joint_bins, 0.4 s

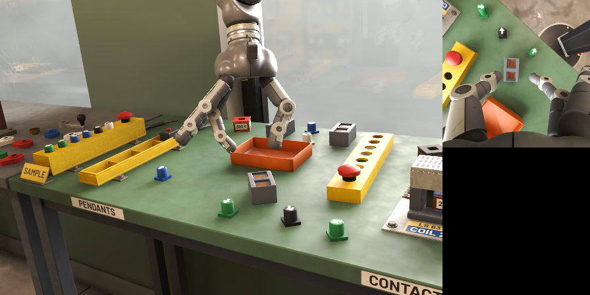R joints -1 53 0 93 -40 60 -145, 580 -71 106, -24 -31 -92, -84 54 4, 56, tips 0 -42 176, 30 124 158, 0 38 178, -30 124 158. Torso joints 929. Base. Camera 97 -714 371, 51 79 -32, 82 -57 -10

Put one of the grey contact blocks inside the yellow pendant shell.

129 135 128 124 128 124 129 95 128 128 128 128 128 128 128 128 128 128 128 128 128 128 128 128
